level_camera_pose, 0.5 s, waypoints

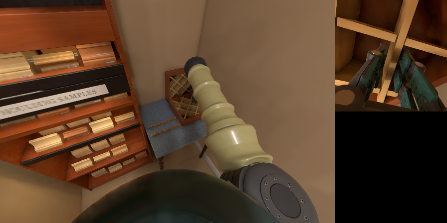R 286 787 905, -7 100 5, 35 -3 94, 22. Base. Head -25 46. Camera 1689, 0 72 69, 100 0 0
R572697476493600505535497594022 B500500500 E500500

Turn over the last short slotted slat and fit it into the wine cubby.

R563682473481598510537498593065
